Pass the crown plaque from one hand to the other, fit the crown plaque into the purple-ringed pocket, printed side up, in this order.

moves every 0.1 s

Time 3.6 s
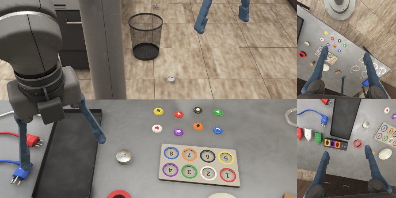C544 R463616333500600500591500542124e392564374 L550600420500600500591500542124e598545488

L500500500500500500460
L497506497500504500460
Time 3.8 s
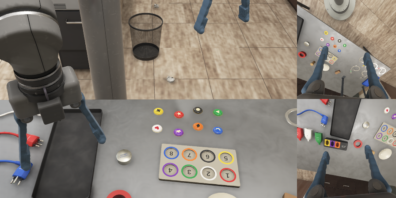C544 R463616333500600500591500542124e392564374 L550600420500600500591500542124e598545488

L493515491500511500460
L489525485500518500500
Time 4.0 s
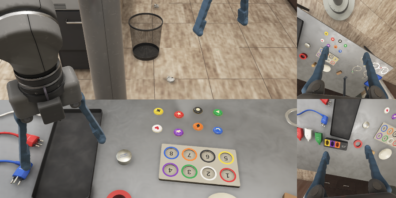C544 R463616333500600500591500542124e392564374 L549603419500600500593500536111e598546487

L486531481500523500460
L485534480500525500460
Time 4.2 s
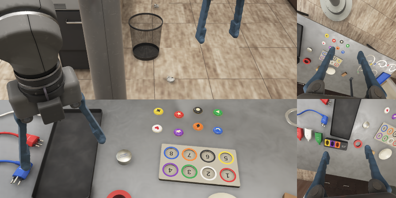C544 R463616333500600500591500542124e392564374 L547608416500600500597500524075e596551484

L484536480500525500460
L484536479499526500465e482538482
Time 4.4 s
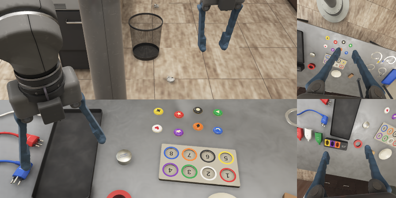C544 R463616333500600500591500542124e392564374 L544613413500600501600500510034e594556480

L484536479499526500500e481539483
L484536479499526500500e479539484
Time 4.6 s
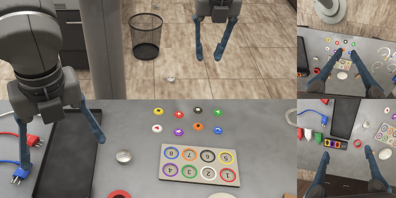C544 R463616333500600500591500542124e392564374 L542619409500600501600500495030e590562477

L484536479499526500500
L485536479499526500500
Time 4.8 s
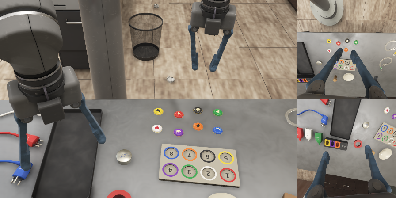C544 R463616333500600500591500542124e392564374 L539625406500600501598501481030e587568475

L485536479499526500500
L485536479499525500500
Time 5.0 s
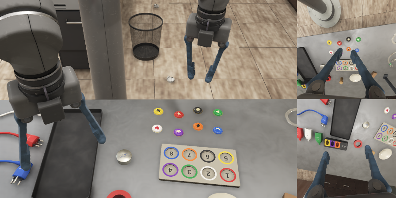C544 R463616333500600500591500542124e392564374 L537631402499600501594501467030e583573472

L484536479499525499500
L484536479499526499500
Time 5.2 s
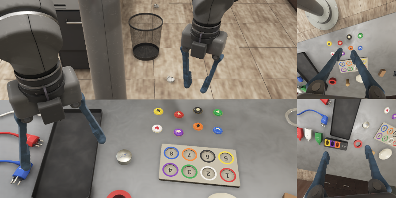C544 R463616333500600500591500542124e392564374 L535636399500600501589501454030e579578470

L483536479499526500500
L484536479499526500500e470529490
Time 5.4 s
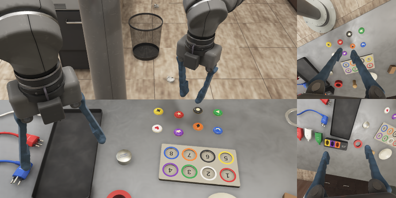C544 R463616333500600500591500542124e392564374 L533641396500600501583501444030e574582468

L484536479499526500500e469527490
L484535479499526500500e469525490
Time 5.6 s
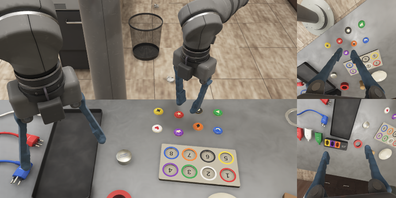C544 R463616333500600500591500542124e392564374 L530647393500600501574501433030e569587466

L484534479499525500500
L486531481499523500500
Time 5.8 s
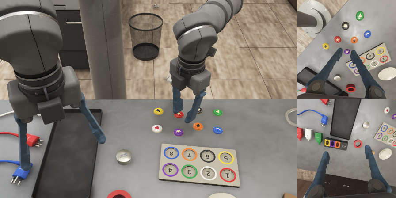C544 R463616333500600500591500542124e392564374 L527654389500600501561501421030e564590464

L488527484499519500500
L492519489498514500500
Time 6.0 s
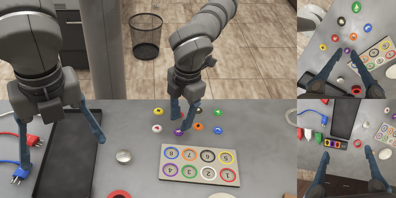C544 R463616333500600500591500542124e392564374 L525658386499600501552502415030e560592462

L495511493
L498504497
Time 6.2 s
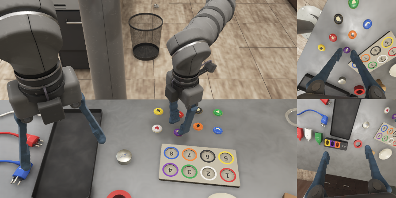C544 R463616333500600500591500542124e392564374 L524660385499600500548501412030e558593462

hold
hold
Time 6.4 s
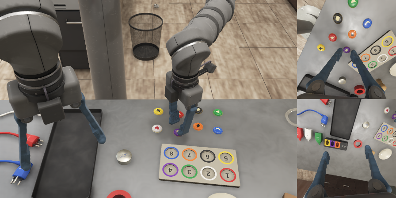C544 R463616333500600500591500542124e392564374 L524660385500600500548500412030e558593462

L501501500
L501506500
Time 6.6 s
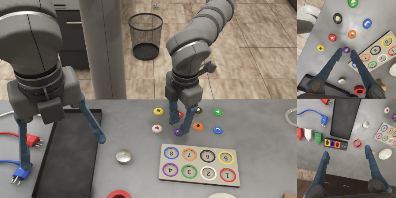C544 R463616333500600500591500542124e392564374 L524660385500600500548500412030e558593462

L501512500
L500516500
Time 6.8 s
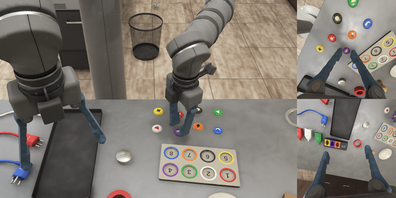C544 R463616333500600500591500542124e392564374 L524662385499600500548500412030e558594462

L500516500
L500511501
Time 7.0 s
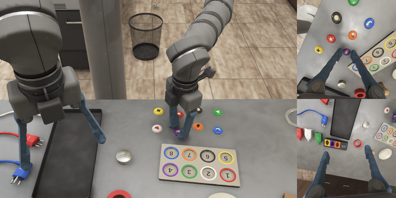C544 R463616333500600500591500542124e392564374 L524664385500600500548500412030e557595462

L498505504
L496502509500502499500
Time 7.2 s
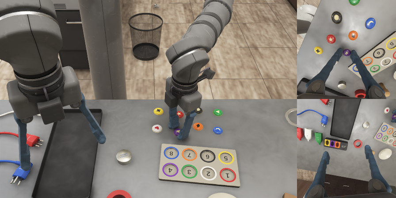C544 R463616333500600500591500542124e392564374 L524665386500600500548500412030e556595463

L493501514500504499500
L491501518500507500500
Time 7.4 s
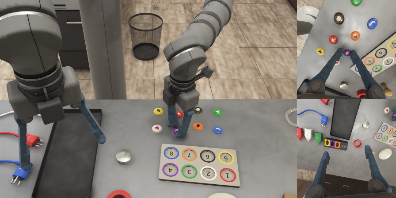C544 R463616333500600500591500542124e392564374 L523665388500600499546499411029e557596464

L490501519501511500500
L491501520501516500500
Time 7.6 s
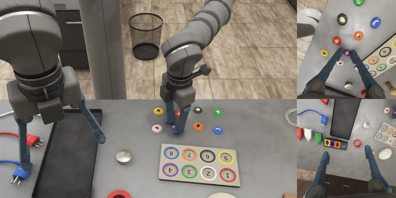C544 R463616333500600500591500542124e392564374 L521665391500600500541499409029e559597465

L492501520501520500500
L493501519500522500500
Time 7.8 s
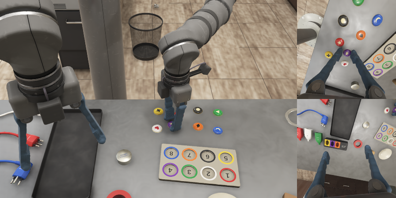C544 R463616333500600500591500542124e392564374 L520665394500600500530500405029e560598467

L494501518500524500500
L496501519501524500500
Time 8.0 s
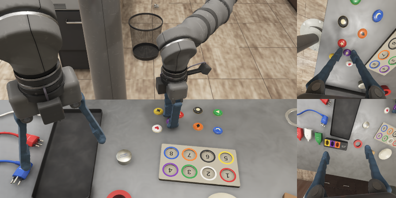C544 R463616333500600500591500542124e392564374 L519665397500600499517499402029e561598469

L497501521501524500500
L499501524501522500500
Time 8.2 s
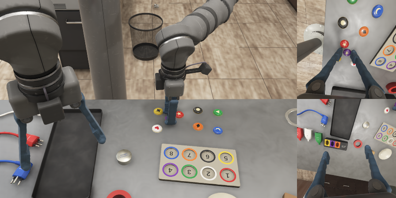C544 R463616333500600500591500542124e392564374 L519665400500600500504500400029e563599470

L500501527500519500500
L502501530500515500500
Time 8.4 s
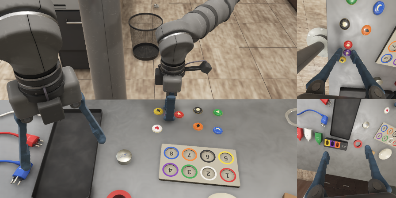C544 R463616333500600500591500542124e392564374 L519665404500600500494500400029e565599473

L503501532500511500500
L504501533501508500500
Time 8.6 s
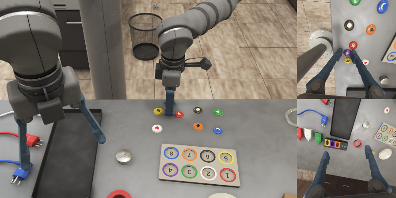C544 R463616333500600500591500542124e392564374 L519665409500600499488499401029e568600476

L504501532
L504501529
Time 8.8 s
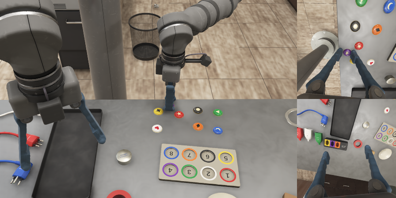C544 R463616333500600500591500542124e392564374 L520665414500600500485500401029e571600480

L504501525501501500500
L503501516
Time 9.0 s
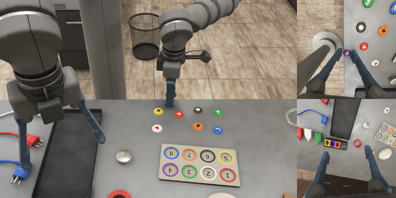C544 R463616333500600500591500542124e392564374 L520665418500600500484500401030e573601483

hold
L501501503
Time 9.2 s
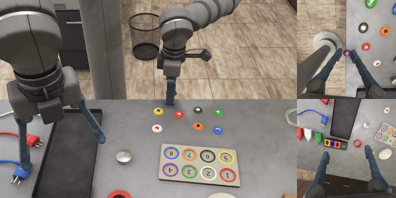C544 R463616333500600500591500542124e392564374 L521665419500600500484500401030e574601484

hold
L500501501
hold
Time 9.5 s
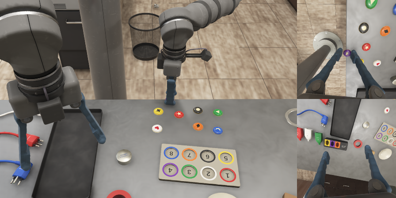C544 R463616333500600500591500542124e392564374 L521665420500600500484500401030e574601484

R504502505502500497460 L500495500499500500500e500501502
R512505514505499491460 L500483501498500500500
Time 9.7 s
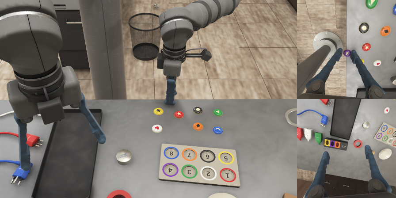C544 R463616333500600500591499542124e392564374 L521665420500600500484500401030e574601484

R519507523508499486460 L500478502493499501489
R525509530510499481460 L499483504487497501500
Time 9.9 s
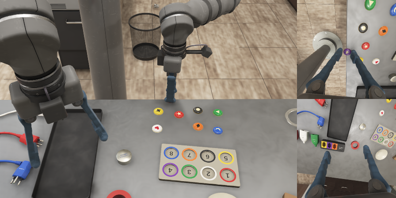C544 R465617335505600503591495542115e390566375 L521663420500600499484499401030e575600485

R527509533511499479460 L499494507481496502500
R529509534511499478460 L499500508478495502500
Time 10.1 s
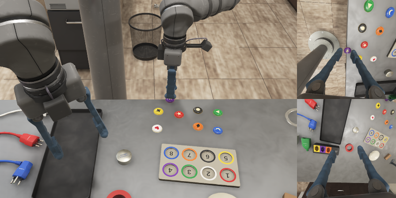C544 R470619341518598510589480542067e388569377 L521660421499599489487489402030e577601490

R529509534511499478460 L500502508476495502500
R529510534512499477473 L500502509475495502500
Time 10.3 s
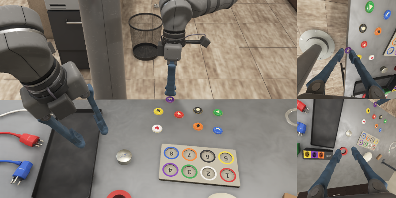C544 R475620347529594516585467541027e385572379 L521660422499597476489476403019e579604498

R528510534512499477500 L499502509475496502500
R528509534512499477500 L499501509475496502500
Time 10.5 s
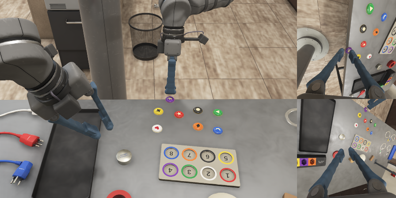C544 R479622352541589522580454539016e382576381 L521661424498593463492463407019e579607508

R529509534512498478500e490531518 L499501509475496502500
R529509535512498478500 L500500510475495502500
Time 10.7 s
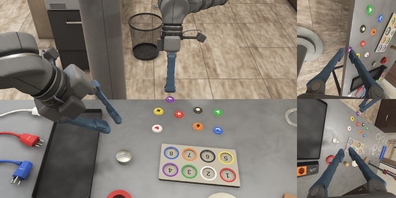C544 R484623358551582528573442536016e381580384 L520661425498587451495451413019e580609517

R528509535512498477500 L500503507476496502500
R528509534512499477500 L499509500479496501500
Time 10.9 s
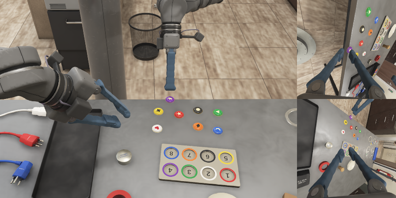C544 R489625363560573534565432533016e380585387 L520661427499580440498440420019e579610526

R528508534512499477500 L499514491485498501500
R528508534512499478500 L499516483491499500500
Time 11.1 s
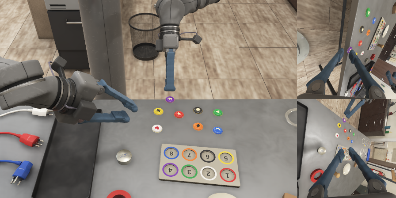C544 R493626369568562539556422528016e380591390 L520663426500574432500432426019e578611531

R527508533511499478500 L500512478
R527509534511499478500 L500508478
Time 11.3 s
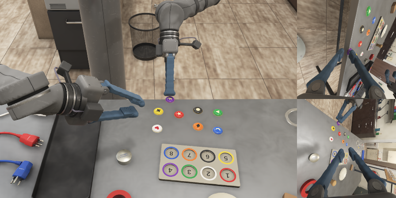C544 R498627374574551543546414523016e380597394 L520666423500571430500430429019e577612530

R527509534512499478500 L501502483501499500500
R527508534512499478500 L500499490505499500500
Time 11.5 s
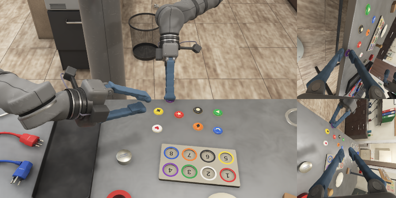C544 R502629380580539546535408518016e382603398 L520666419500571430500430429019e576613527

R527507533512499478500 L501495495509500500500
R526507533511499478500 L500492497512500500500
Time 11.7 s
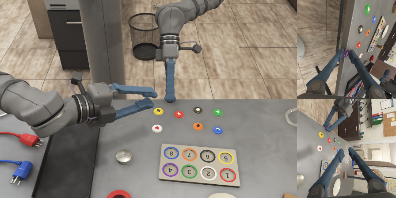C544 R506630385583526549523403512016e385609403 L520666418500574432500432426019e576613524

R524507530510499480500 L500491496513500500500
R520506526509500483500 L499492494514500500500
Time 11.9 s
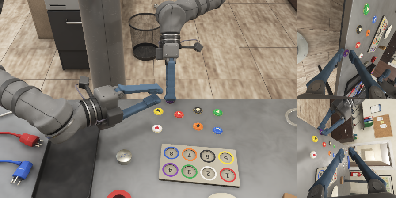C544 R510631390585513551511401506016e389615408 L520664418500578438500438422019e576613521

R515504518507500487500 L499494493512500500500
R509503511 L500495493
